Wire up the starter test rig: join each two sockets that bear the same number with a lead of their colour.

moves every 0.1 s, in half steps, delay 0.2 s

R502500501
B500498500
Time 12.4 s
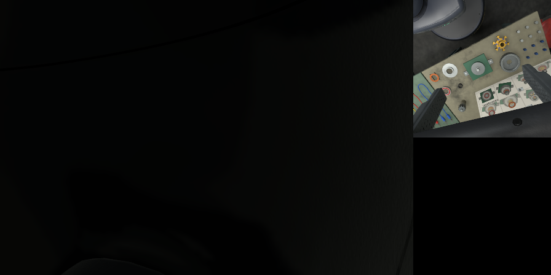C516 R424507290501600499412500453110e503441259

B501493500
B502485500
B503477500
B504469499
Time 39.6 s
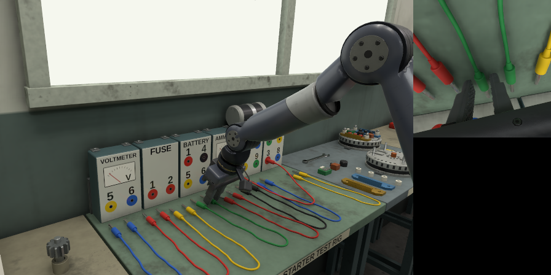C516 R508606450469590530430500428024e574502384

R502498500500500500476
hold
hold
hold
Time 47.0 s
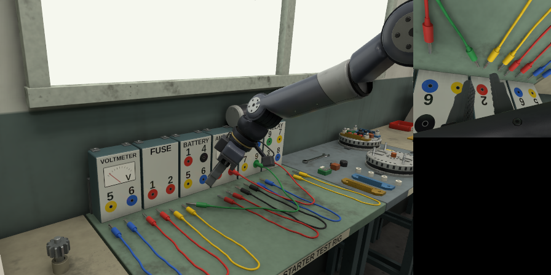C516 R506586439447584512479500402024e585494376

R500548515500496500500
R497564519500494500500
R490562517500494500500
R482552511500494502500
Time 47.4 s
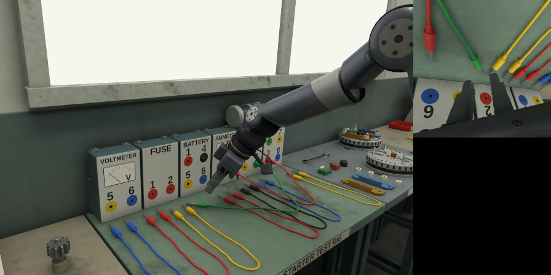C516 R506594441447584510481500402024e583496380

R481536505
R482526502
R490516500
R496508501
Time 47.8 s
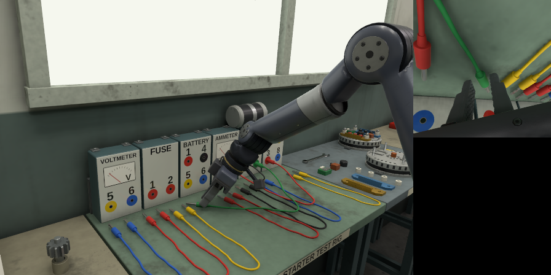C516 R502605443446584509484500401024e577502387

hold
hold
R500502500502500500476
hold
hold
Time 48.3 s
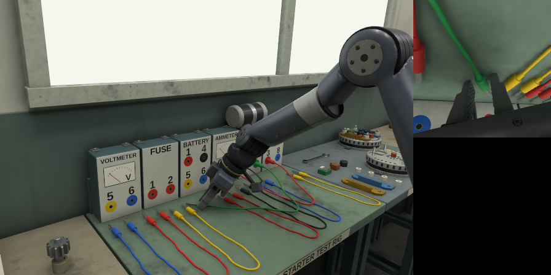C516 R501606443446584508484500401024e575503388

R501502504500502500500
hold
hold
R500484502
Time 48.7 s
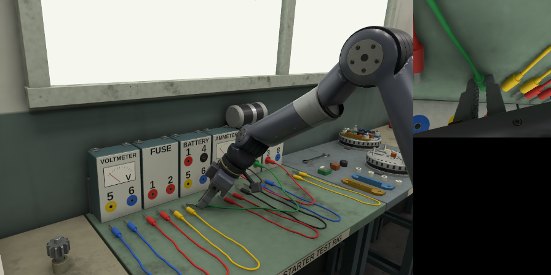C516 R501606443446584509484500401012e575503388

R503464503500504500500
R517440512500510500500
R535430526500518500500
R557442546500522500500
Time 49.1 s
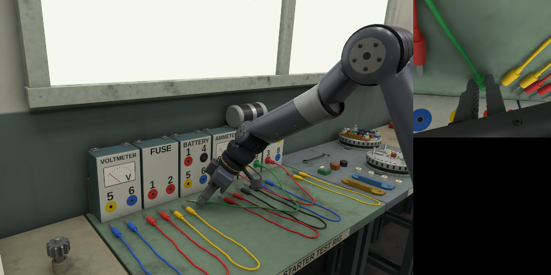C516 R501603444446584510483500402012e576502386

R573464560500524500500
R581478570500526500500
R584482572500526498500
R584482572500524498500
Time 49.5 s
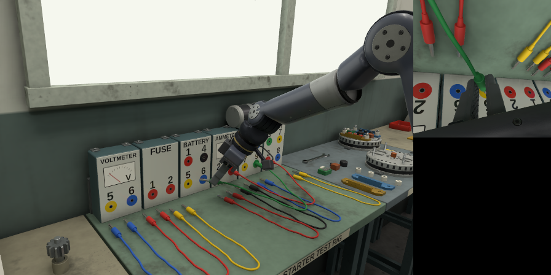C516 R512592453448584518468500405012e584497384

R583482570500524500500
R583484570500526500500
R583484570500526500500
R584482572502524500500
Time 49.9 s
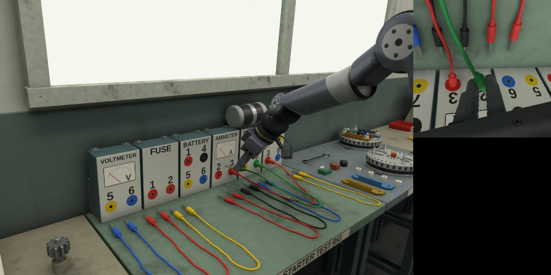C516 R529588469453584526451500413012e591497387

R581484568501524498500
R581484568500526498500
R581482568500524500500
R578484565500522500500
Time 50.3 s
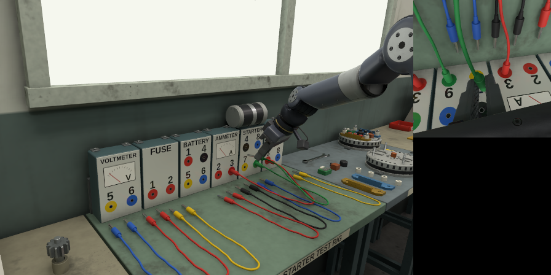C516 R547585484459584535435500424012e596498391

R568486557500520500500
R552488543500514500500
R533492527502508500500
R517494512
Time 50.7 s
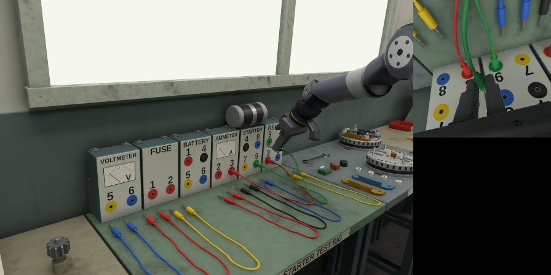C516 R564581498465585540424499436012e600501397

hold
hold
R500500498
hold
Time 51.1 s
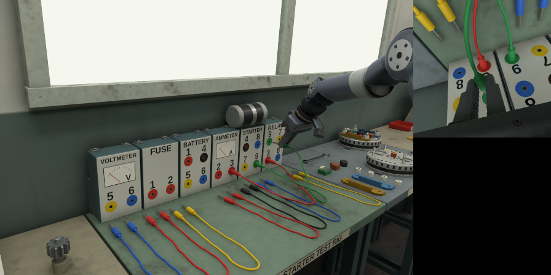C516 R568580502467584542421500438012e602502398

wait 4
R495500505498500499500
R490500511
R488500511
R490498511
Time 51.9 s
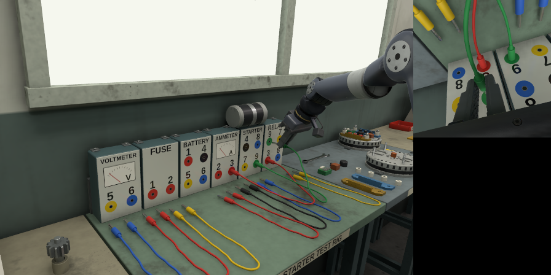C516 R567581503467585541421500438012e601502399

R489498513
R487498516
R484498520
R484500520
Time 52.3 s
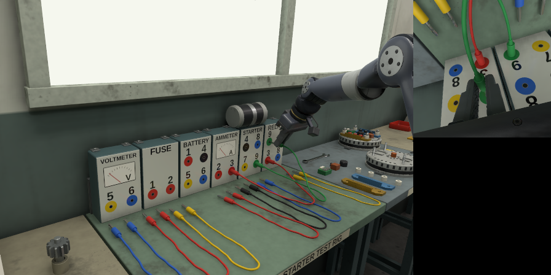C516 R565581506468585541421500438012e600505402

R483500521
R481498523
R480498526
R480498526
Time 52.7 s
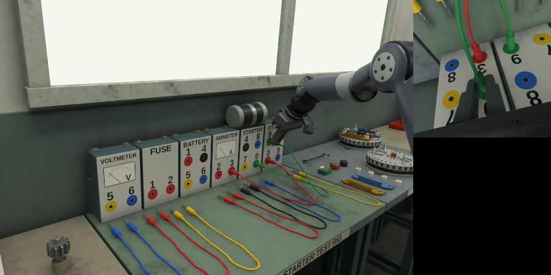C516 R563581509468586540422500438012e598508405

R484498520
R489498513
R495498505
R501498498
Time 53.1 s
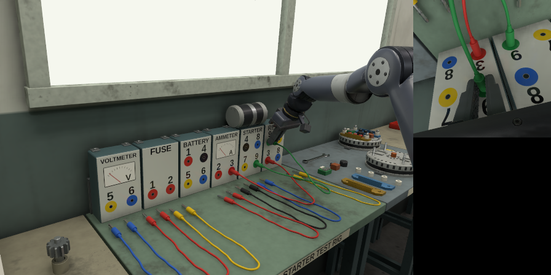C516 R561581511468586539421499438012e597510408

R503498495
hold
hold
R501496496500500500511
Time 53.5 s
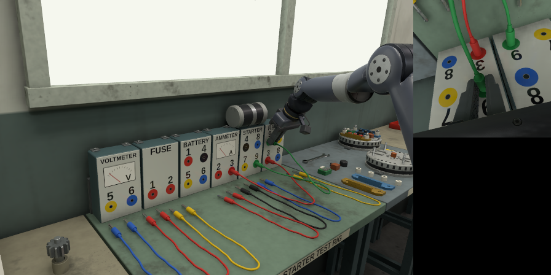C516 R561581511468585541421500438012e598509406

hold
hold
hold
hold
hold
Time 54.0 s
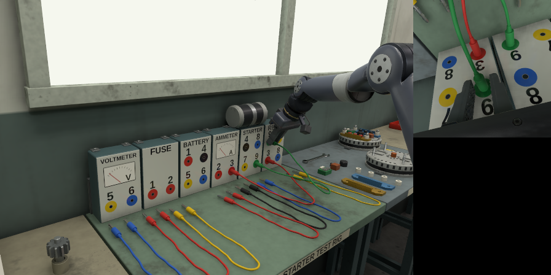C516 R561581511468585541421500438023e598508406

hold
hold
R504498499
hold
R501498498
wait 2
R508484490
R512472474
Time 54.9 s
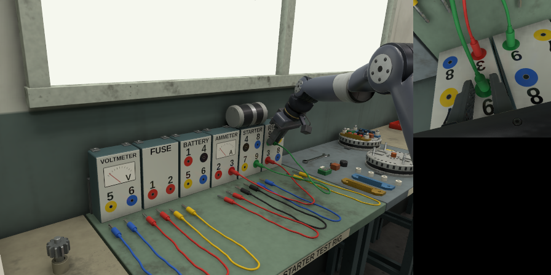C516 R561581511468585541421500438023e598508406

R504470443498498499500
R491480416495496497500
R480506402492494494500
R477536407492494494500
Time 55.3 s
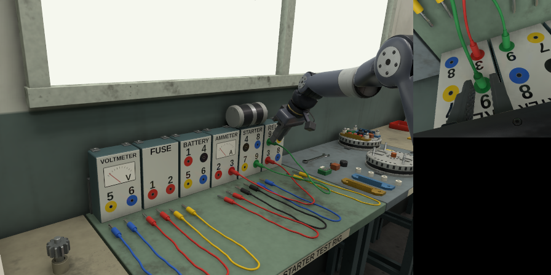C516 R563577505468586540422500438023e599504401

R482562426492494494500
R489574447492494494500
R494564468
R500540482498498499500
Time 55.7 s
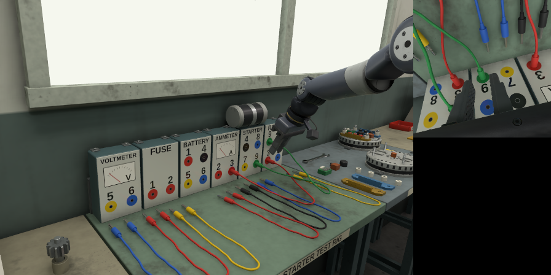C516 R558583486470589535424500435023e598497390

R500518490
hold
hold
R502498500
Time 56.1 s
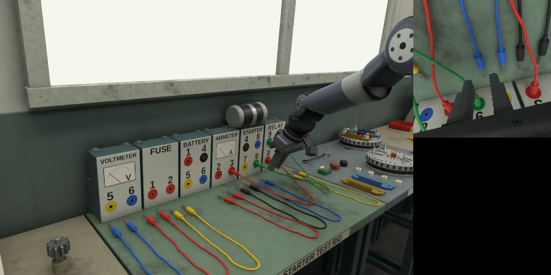C516 R557593481471590532426500433023e597498391

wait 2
R503512497500502500500
R503528497500506500500
R499542502500508500500
R494548508500508500500
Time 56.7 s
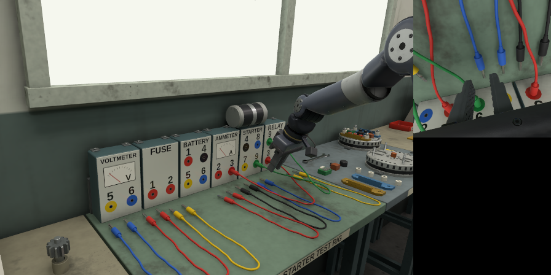C516 R557594481472590532425500434023e596498392

R492544510500506500500
R492534510
R494520508
R497510503
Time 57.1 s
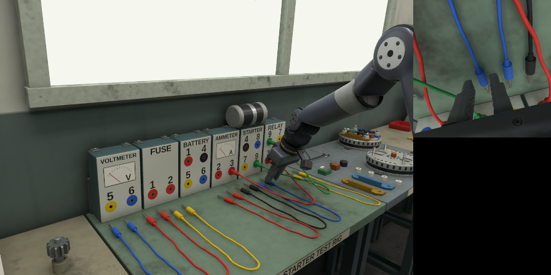C516 R556604482474591533422500438023e594502396

hold
R502500500500500500476
hold
hold
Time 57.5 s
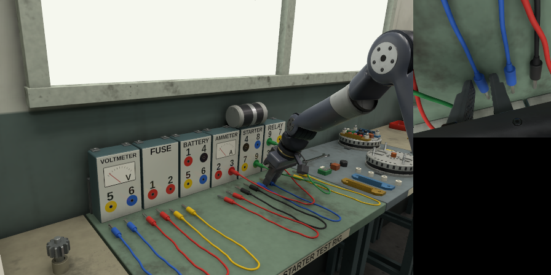C516 R555607483474590534422500438023e593503398

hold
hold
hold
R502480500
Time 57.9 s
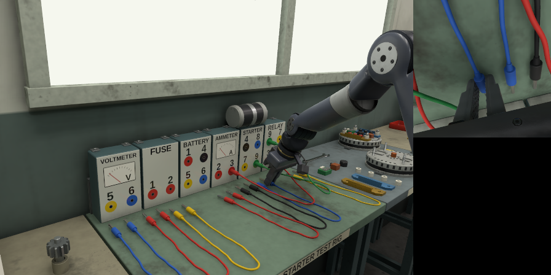C516 R555607483474591533422500438012e593503398

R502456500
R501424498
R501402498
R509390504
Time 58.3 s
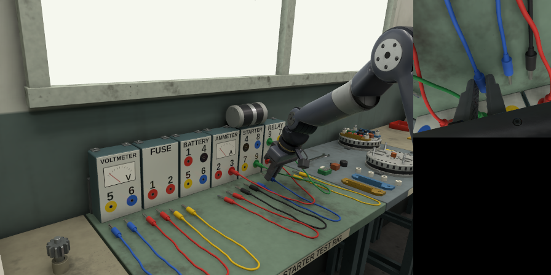C516 R556601483474591533422500438013e594502397

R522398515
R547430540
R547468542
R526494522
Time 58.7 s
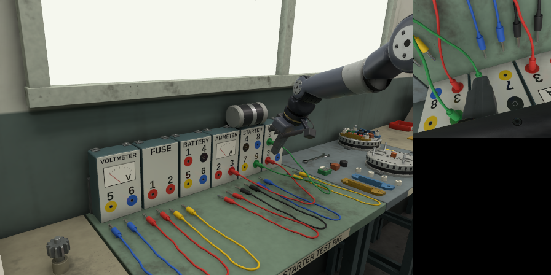C516 R559579486474590534422500438000e597497389

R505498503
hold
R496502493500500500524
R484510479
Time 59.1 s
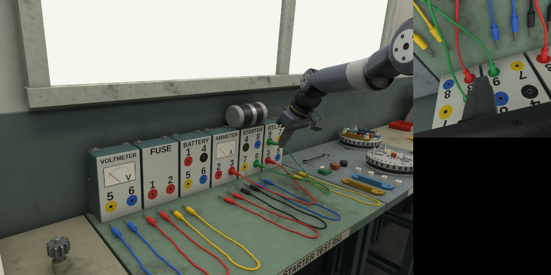C516 R564577490474591533422500438000e599498392

R474530469
R471562466
R476576471
R485562481500502500500
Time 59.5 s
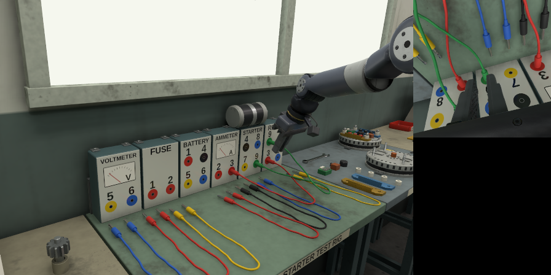C516 R560582486474591533422500438020e598497390

R493538489
R499516496
hold
hold
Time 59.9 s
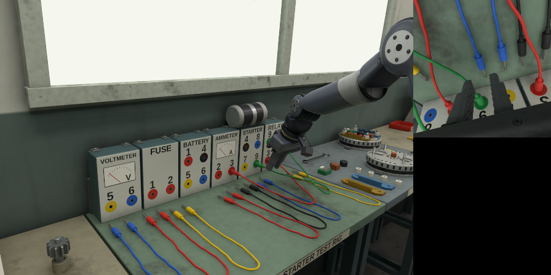C516 R557594482474591533421500439024e596499392

hold
R501510498
R501526496500502500500
R498538500
R494544508500502500500
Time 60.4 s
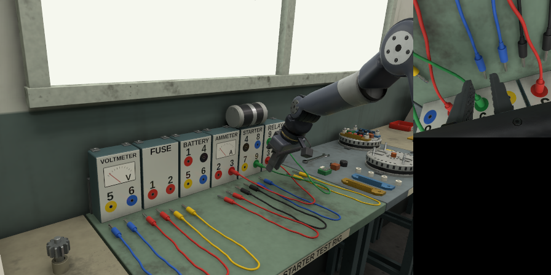C516 R557595482474591533421500439024e595499393

R493540512500502500500
R492530510
R495520505
R499508502
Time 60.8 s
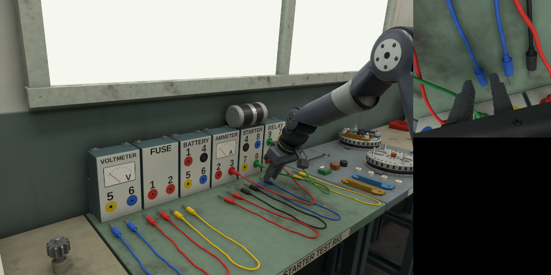C516 R555604484475591534420500440024e593502397

R500502502
hold
hold
R501498498500500500476
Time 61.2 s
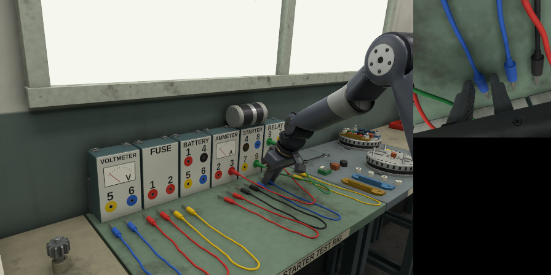C516 R555607485475591534420500440024e592504399

hold
hold
hold
hold
